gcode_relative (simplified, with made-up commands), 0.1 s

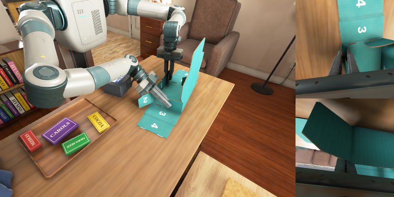R 679 -133 37, 80 5 -60, -6 100 0, 2. L 590 72 44, 7 0 -100, 100 3 7, 16. Base. Camera 839 -641 522, -36 67 -66, 87 49 2

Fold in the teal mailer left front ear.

T1 G91 G1 X0.0 Y0.0 Z0.0 A0.0 B0.0 C0.0 S4.1
T2 G91 G1 X-2.2 Y-3.5 Z0.6 A0.0 B0.0 C0.0 S3.4
